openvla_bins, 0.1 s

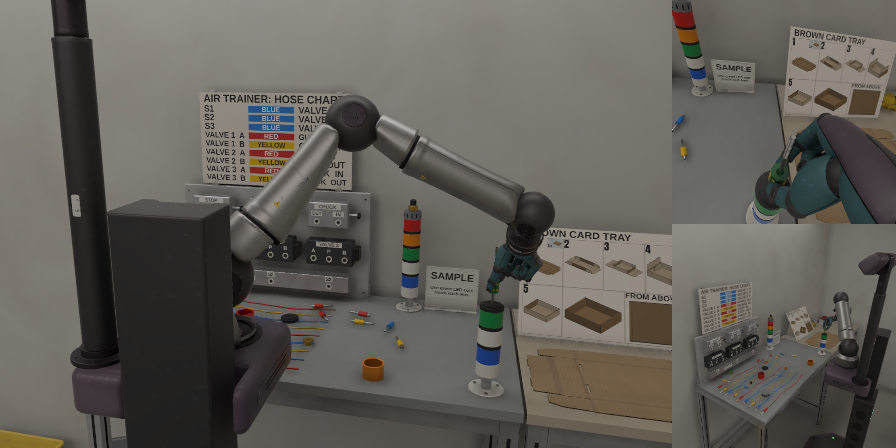R 331 121 1192, -34 81 47, 62 -18 76, 10, tips 15 26 125, 16 59 126, 7 44 69, -10 42 61, -21 40 55. Base. Camera 641, 1 -97 -24

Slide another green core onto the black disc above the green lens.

128 131 128 128 128 128 0 128 128 128 128 128 128 128 128 128 128 128 128 128 128 128 128 128 128
